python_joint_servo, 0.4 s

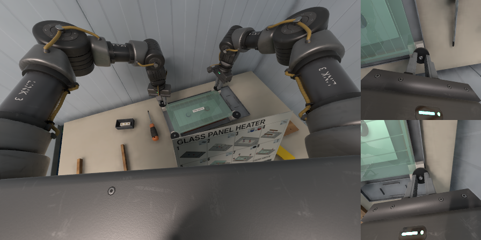R joints 96 16 -132 58 -57 26 -153, 659 -275 903, 0 0 -100, 94 35 0, 19. L joints 93 6 -113 80 -68 7 155, 555 71 903, 0 -1 -100, 17 99 -1, 20. Torso joints 775. Base. Camera 117 -4 1453, 49 -3 -87, -6 -100 0
right.servo_j([1.683, 0.274, -2.307, 1.006, -0.997, 0.455, -2.675])
right.gripper.move(0.019)
left.servo_j([1.626, 0.097, -1.964, 1.392, -1.192, 0.123, 2.711])
left.gripper.move(0.020)
torso.move(0.775)
base.move(0.000, 0.000, 0.000)

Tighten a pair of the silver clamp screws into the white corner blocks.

right.servo_j([1.680, 0.271, -2.309, 1.000, -0.996, 0.457, -2.676])
right.gripper.move(0.000)
left.servo_j([1.625, 0.097, -1.965, 1.393, -1.191, 0.122, 2.712])
left.gripper.move(0.000)
